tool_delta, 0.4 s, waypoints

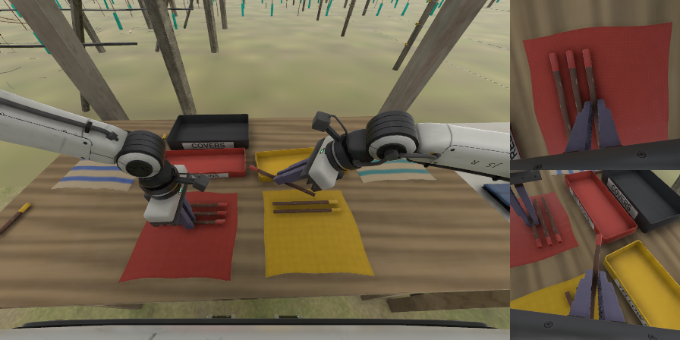R 72 368 295, -54 78 31, 50 0 86, 11. L -183 452 204, 0 100 0, 3 0 -100, 11. Base. Head 0 49. Camera 468, 0 75 66, 100 0 0

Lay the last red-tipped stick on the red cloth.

R500500500500500500497 L500500500500500500515 B500500500 E500500
